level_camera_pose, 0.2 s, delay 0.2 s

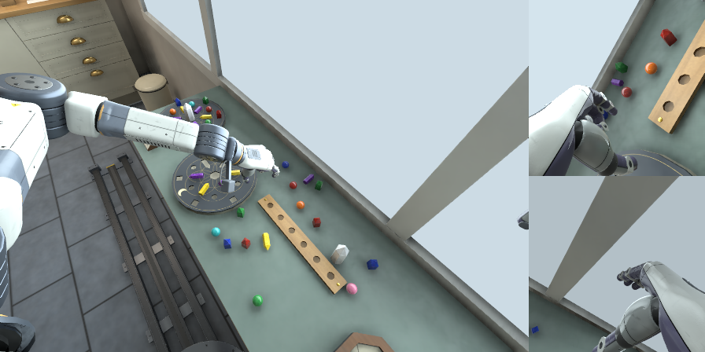R 338 236 155, 0 100 0, 81 0 59, 96, tips 15 -12 123, 21 106 124, 4 106 125, -13 107 122, -28 104 102. L -13 568 430, 2 98 20, -98 6 -20, 46, tips 15 -4 124, 15 -87 125, 6 -43 74, -10 -40 66, -21 -39 59. Camera 632, 0 79 61, 100 1 0
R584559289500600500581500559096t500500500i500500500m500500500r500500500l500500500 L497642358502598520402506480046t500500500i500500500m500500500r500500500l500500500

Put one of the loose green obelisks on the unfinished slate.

R585559289 L514642358507597522400506505026t500487500i500511500
